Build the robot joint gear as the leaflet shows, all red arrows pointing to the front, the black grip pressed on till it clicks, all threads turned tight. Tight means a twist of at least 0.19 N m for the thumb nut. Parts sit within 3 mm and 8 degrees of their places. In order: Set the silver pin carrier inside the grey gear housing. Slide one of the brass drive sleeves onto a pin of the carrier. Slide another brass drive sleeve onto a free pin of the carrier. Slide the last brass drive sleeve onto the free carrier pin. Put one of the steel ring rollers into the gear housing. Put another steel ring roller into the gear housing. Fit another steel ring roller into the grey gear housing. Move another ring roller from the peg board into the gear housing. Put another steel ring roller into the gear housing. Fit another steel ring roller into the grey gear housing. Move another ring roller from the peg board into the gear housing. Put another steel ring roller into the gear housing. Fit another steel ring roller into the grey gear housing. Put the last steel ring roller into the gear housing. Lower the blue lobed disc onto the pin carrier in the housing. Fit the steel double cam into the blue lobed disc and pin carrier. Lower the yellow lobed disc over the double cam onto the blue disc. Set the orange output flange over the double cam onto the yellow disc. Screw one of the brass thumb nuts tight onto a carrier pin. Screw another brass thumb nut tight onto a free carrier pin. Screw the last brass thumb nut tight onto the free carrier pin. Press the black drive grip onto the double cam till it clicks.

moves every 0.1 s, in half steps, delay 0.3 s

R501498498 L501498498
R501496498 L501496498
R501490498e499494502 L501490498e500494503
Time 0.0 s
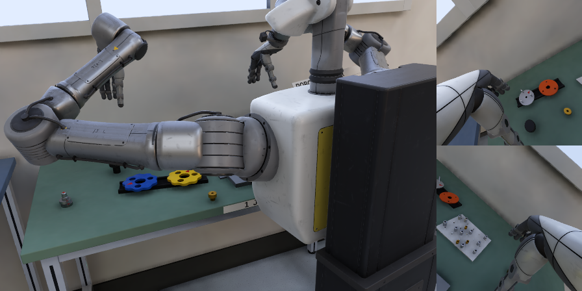C522 R533564554500600500450500587104t509490633i525612635m507613635r489613631e624543555 L417563518500600500550500413104t509510633i525388635m507387635r489387631e401557424

R503480497e499484502 L503480497e500484503
R503470497e499474502 L503470497e500474503
R503464497e499466502 L503462497e500466503
R501456498e499458502 L501456498e500458503
R501448498e497452500 L501448498e502452504
R501442498e496452499 L501442498e502450507
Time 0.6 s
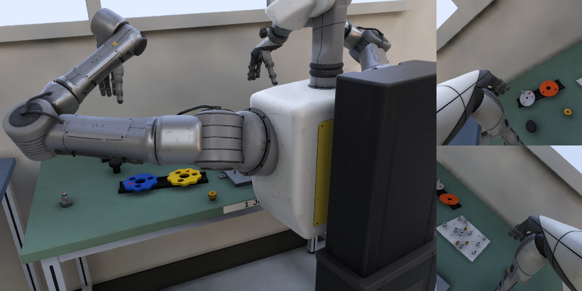C522 R533560554500600500450500587104t509490633i525612635m507613635r489613631e624539555 L417559518500600500550500413104t509510633i525388635m507387635r489387631e401554424

R501450498e494460501 L501448498e502460507
R501456498e496464502 L501456498e501464506
R501458498e499462502 L501458498e502462504
R501460498e499462502 L503458497e500462503
R503458497e499462502 L503456497e500460503
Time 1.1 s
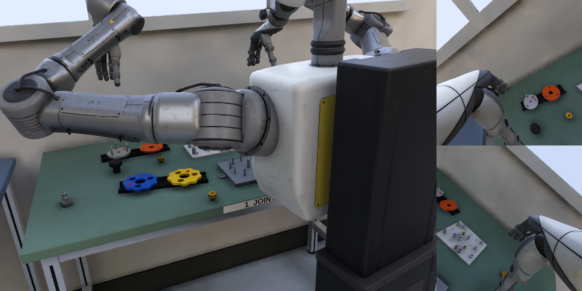C522 R533547554500600500450500587104t509490633i525612635m507613635r489613631e623527555 L417546518500600500550500413104t509510633i525388635m507387635r489387631e402542424

R503458497e499462502 L501458498e500460503
R501456498e499460502 L501456498e501460506
R501454498e499458502 L501454498e501458506
R501452498e499456502 L503452497e501456506
R503452497e499456502 L503452497e502456504
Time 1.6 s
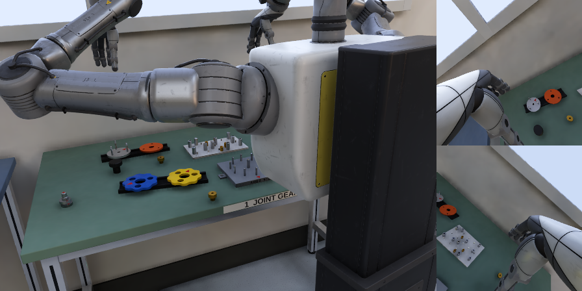C522 R533536554500600500450500587104t509490633i525612635m507613635r489613631e623516555 L417536518500600500550500413104t509510633i525388635m507387635r489387631e401531424

R503452497e499456502 L503450497e501454506
R501452498e499456502 L501452498e501454506
R501452498e499458502 L501452498e502456504
R501456498e499462502 L501456498e502460504
R503462497e499466502 L503460497e501464506
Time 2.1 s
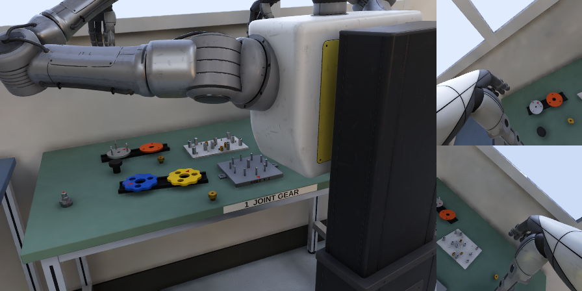C522 R532524554500600500450500587104t509490633i525612635m507613635r489613631e623504555 L417523518500600500550500413104t509510633i525388635m507387635r489387631e401519424

R503460497e499464502 L503460497e502462504
R501458498e499462502 L503458500e501462506
R501456498e499460502 L501456498e501460506
R501456498e499460502 L503456497e502460504
R503458497e499462502 L503458497e502462504
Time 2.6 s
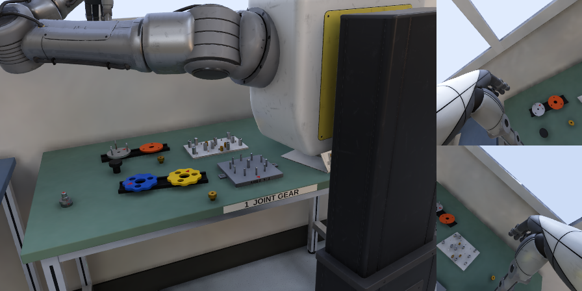C522 R532513554500600500450500587104t509490633i525612635m507613635r489613631e623493555 L417512518500600500550500413104t509510633i525388635m507387635r489387631e401508424

R503456497e499462502 L503456497e501460506
R501456498e499460502 L501456498e501458506
R501460498e499462502 L501460498e500460503
R503468497e500468503 L501468498e500466503
R503478497e500478503 L503476497e500476503
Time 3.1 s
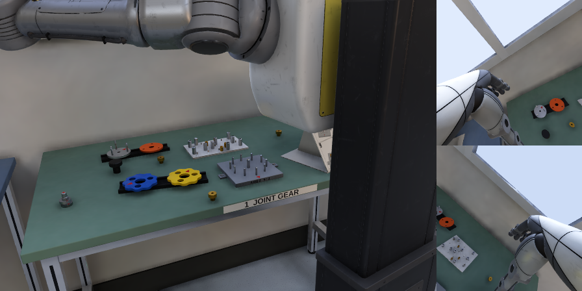C522 R532502554500600500450500587104t509490633i525612635m507613635r489613631e623482555 L417501518500600500550500413104t509510633i525388635m507387635r489387631e401497424

R501486498e499488502 L503486497e500488503
hold
L501496498
hold
hold
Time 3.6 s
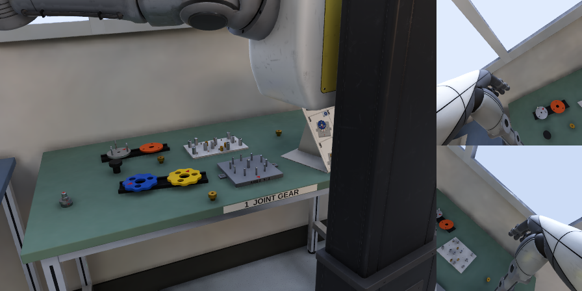C522 R532495554500600500450500587104t509490633i525612635m507613635r489613631e624474555 L417494518500600500550500413104t509510633i525388635m507387635r489387631e401489423

hold
Lm500501500
R503498497 Li498500500m499513501r500507501
Li495500500m498546486r499535497
Li493500500m499557464r499565471
Li494500500m501546452r500557448
Lm501520464r500529447
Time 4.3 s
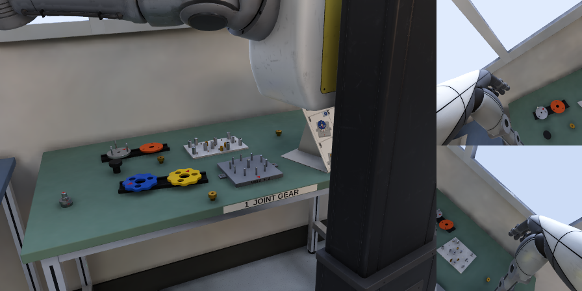C522 R532495554500600500450500587104t509490633i525612635m507613635r489613631e624474555 L417494518500600500550500413104t509510633i524388635m506391636r489388632e401489424

Lm501505484r501506473
Lm501502493
Lm501500495r501500496
Lm500500496
Lt500498500i499503501
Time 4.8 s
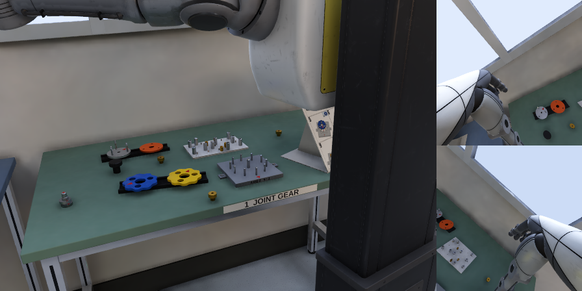C522 R532495554500600500450500587104t509490633i525612635m507613635r489613631e624474555 L417494518500600500550500413073t509510633i517388634m506453585r489457575e401489424

R511508506 L500514503t500497501
R524526518 L497540510i500502501
R541550532 L492572519
R555568543 L489598530
R565578551 L486614535
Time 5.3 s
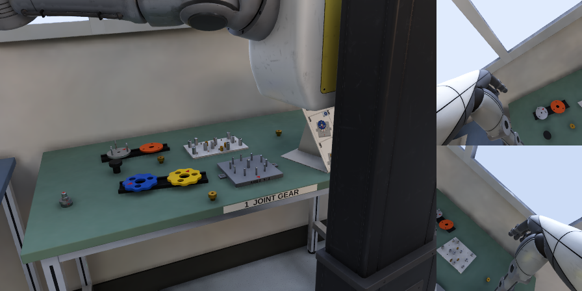C522 R533496555500600500450500587104t509490633i525612635m507613635r489613631e624474555 L417495518500600500550500413071t509508633i516390635m506453580r490457572e401489424

R568580553 L485616534
R566580552 L486616533502502501500
R566580549 L485618531
R563580549 L483618533
R563580549 L483620533
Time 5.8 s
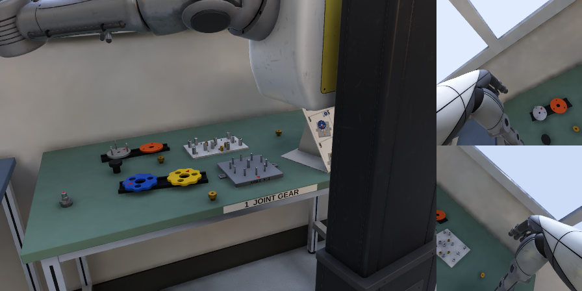C522 R547513566500600500450500587104t509490633i525612635m507613635r489613631e644483548 L413521526500600499550499413069t509507634i516391635m506453580r490457572e402503424

R555568543 L482620534e520562517
R543550533 L483620533e522558518
R524528518 L483618533
R509510505 L482618532
L480618533
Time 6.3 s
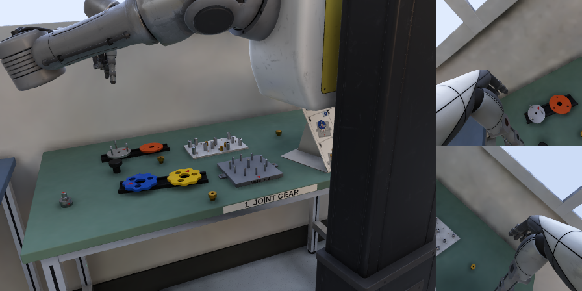C522 R563534579500600499450501587104t509490633i525612635m507613635r489613631e661486537 L409552535500600499549499413069t509507634i516391635m506453580r490457572e406520427

L482618534
L483616533502502501500
L483614533e539544540
L486596527e538536539
L489574520e533528532
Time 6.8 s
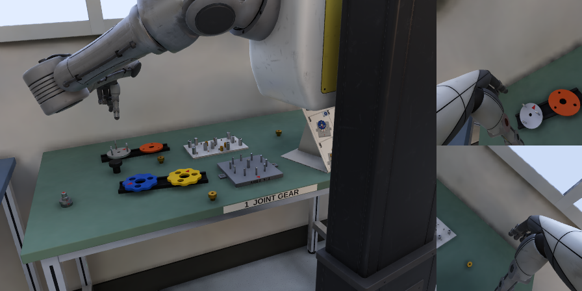C522 R566538582500600500450500587104t509490633i525612635m507613635r489613631e663486535 L404584545500600499549499413069t509507634i516391635m506453580r490457572e414535433

L494544511
hold
hold
hold
hold
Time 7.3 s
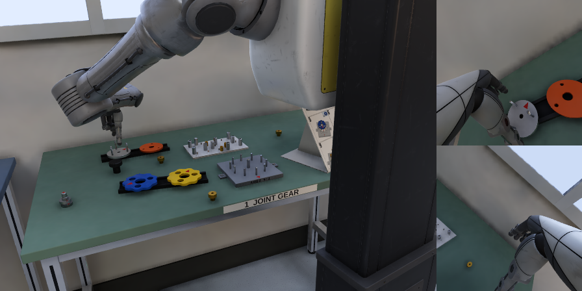C522 R566538582500600500450500587104t509490633i525612635m507613635r489613631e663486535 L401607551500600499548499412069t509507634i516391635m506453580r490457572e422544441

hold
R498496496 L498498496
L498496496
hold
hold
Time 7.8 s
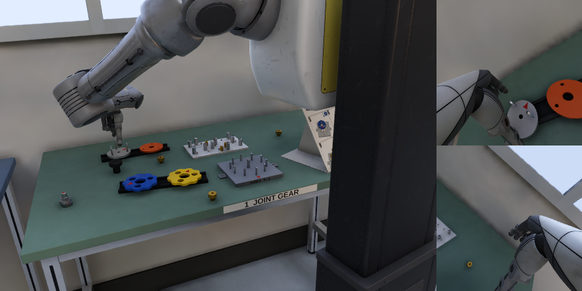C522 R566538582500600500450500587104t509490633i525612635m507613635r489613631e663486535 L401607552500600500548500412069t509507634i516391635m506453580r490457572e422544441

hold
L500520497
L500542497
L500552497503502500500
L501546498
L500536497
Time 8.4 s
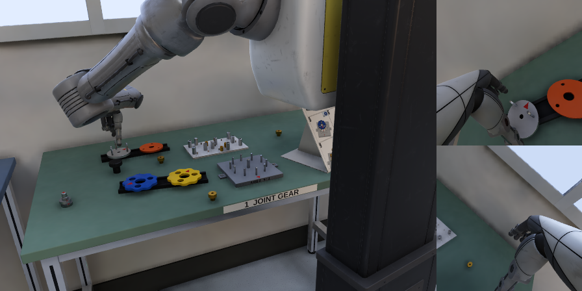C522 R566538582500600500450500587104t509490633i525612635m507613635r489613631e663486535 L401608552500600500548500412069t509507634i516391635m506453580r490457572e422544441

L501526498500500500500
hold
hold
L501498496
hold
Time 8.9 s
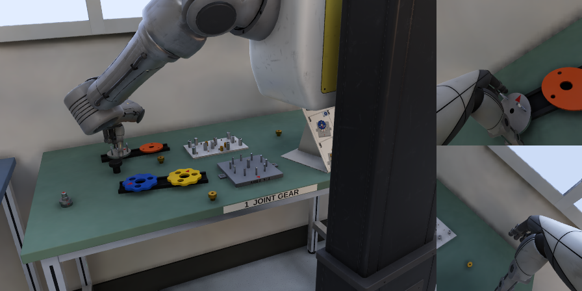C522 R566538582500600500450500587104t509490633i525612635m507613635r489613631e663486535 L401619552500600500547500412069t509507634i516391635m506453580r490457572e427549443

L500498497i499500500
Lt501496500i500503500
hold
Li500504500
Lt501497500i500504500
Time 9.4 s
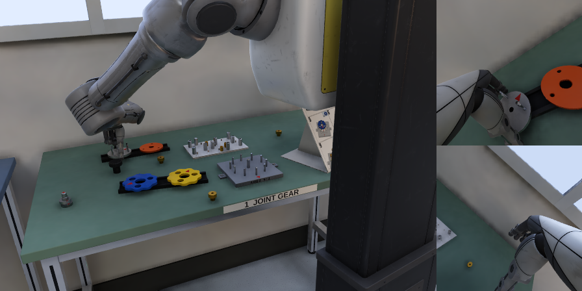C522 R566538582500600500450500587104t509490633i525612635m507613635r489613631e663486535 L401620552500600500547500412067t509506634i516393636m506453580r490457572e427549443

Lt501497500i500504500
Lt501496500i500504500
Li500504500
Lt501497500i500499500
Lt500496500i500504500
Lt500487501i500513501m500500497r500500497
Lt500479500i501523500
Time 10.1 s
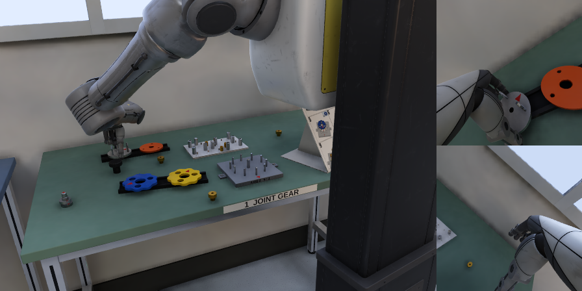C522 R566538582500600500450500587104t509490633i525612635m507613635r489613631e663486535 L401620552500600500547500412057t510499634i516400636m506453580r490457572e427549443

Lt500477500i501524500m500500496r500500497
Lt501475499i502525499m500500497r500500497
L500494497t501475499m500500497r500500497
L500488497t500475499i501524499m500500497r500500497
L500484497t501475499m500500497r500500497
